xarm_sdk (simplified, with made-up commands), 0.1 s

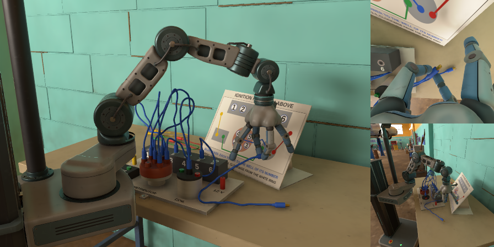R 593 -33 127, 0 0 -100, -19 -98 0, 10, tips 0 -13 157, 102 0 154, 0 16 157, -99 0 155. Base. Camera -78 -905 529, 41 87 -27, 90 -43 -2
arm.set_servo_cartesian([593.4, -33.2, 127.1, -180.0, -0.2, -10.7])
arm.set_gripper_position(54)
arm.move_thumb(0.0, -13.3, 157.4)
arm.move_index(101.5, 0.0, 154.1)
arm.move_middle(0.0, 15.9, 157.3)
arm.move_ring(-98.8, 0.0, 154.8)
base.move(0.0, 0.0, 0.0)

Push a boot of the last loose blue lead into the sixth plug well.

arm.set_servo_cartesian([577.0, 7.6, 127.0, -180.4, 0.4, 2.8])
arm.set_gripper_position(0)
arm.move_thumb(0.0, -3.9, 152.5)
arm.move_index(98.9, 0.0, 155.3)
arm.move_middle(0.0, 2.6, 150.1)
arm.move_ring(-97.5, 0.0, 155.5)
